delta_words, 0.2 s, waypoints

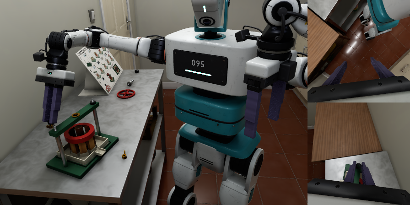R -377 412 717, -21 88 -42, -89 0 45, 21. L 237 337 508, 0 100 0, 77 0 64, 94. Base. Camera 641, -3 46 89, 100 7 0

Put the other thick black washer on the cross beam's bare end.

R right 3 down 5 tipaway 0 close 9 L right 0 B500500500
